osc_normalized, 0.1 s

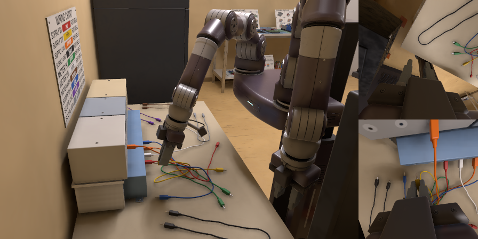R 468 169 908, 29 0 -96, 7 -100 2, 11. L 201 445 956, -10 -18 -98, 41 -90 12, 32. Base. Camera 551 933 1415, -15 -89 -43, -99 16 1

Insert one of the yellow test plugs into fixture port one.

[0.014, 0.002, -0.082, 0.008, -0.008, -0.022, 1.00, 0.000, 0.000, 0.000, 0.000, 0.000, 0.000, 0.33, 0.000, 0.000, 0.000]
